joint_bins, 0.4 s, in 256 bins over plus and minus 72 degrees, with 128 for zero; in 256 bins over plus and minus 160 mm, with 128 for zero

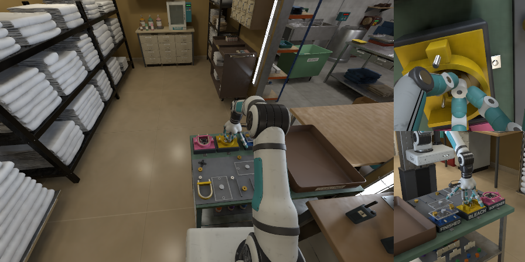R joints 5 51 74 2 56 -124, 709 -51 934, -1 2 -100, -47 88 3, 14, tips 0 -15 146, 110 -36 132, 9 12 147, -9 12 147, -109 -35 133. Torso joints 723. Base. Camera 26 185 1673, 72 -2 -70, -2 -100 0

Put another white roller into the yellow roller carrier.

128 129 128 128 127 128 18 128 127 129 128 128 128 129 128 128 128 128 128 128 128 128 128 128 128 128
